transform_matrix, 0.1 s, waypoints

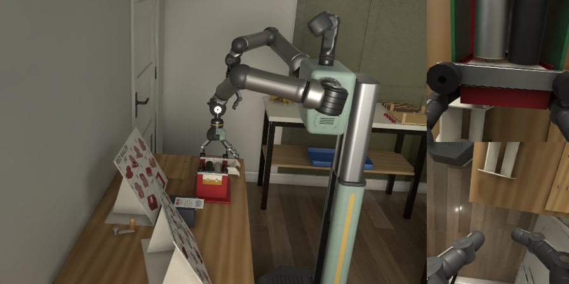R 438 -299 308, 0 1 -100, 97 25 0, 30, tips 0 -24 145, 23 103 129, 0 23 146, -23 103 129. L 492 -72 118, -1 12 -99, 100 0 -1, 94, tips 0 63 144, 23 -103 129, 0 -48 148, -23 -104 128. Base. Camera 478 1834 909, 1 -94 -35, -100 -4 6
right matrix: -0.255 0.967 0.001 0.438 0.967 0.255 0.005 -0.299 0.005 0.002 -1.000 0.308; gripper: 0.030; thumb: 0.000 -0.024 0.145; index: 0.023 0.103 0.129; middle: 0.000 0.023 0.146; ring: -0.023 0.103 0.129
left matrix: -0.003 1.000 -0.014 0.492 0.992 0.004 0.124 -0.072 0.124 -0.014 -0.992 0.118; gripper: 0.094; thumb: 0.000 0.063 0.144; index: 0.023 -0.103 0.129; middle: 0.000 -0.048 0.148; ring: -0.023 -0.104 0.128
base: 0.000 0.000 0.000

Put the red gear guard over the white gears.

right matrix: -0.254 0.967 0.001 0.438 0.967 0.254 0.009 -0.299 0.008 0.003 -1.000 0.308
left matrix: -0.003 1.000 -0.013 0.492 0.992 0.005 0.123 -0.072 0.123 -0.013 -0.992 0.118; gripper: 0.115; thumb: 0.000 0.072 0.144; index: 0.023 -0.104 0.128; middle: 0.000 -0.060 0.146; ring: -0.023 -0.103 0.129
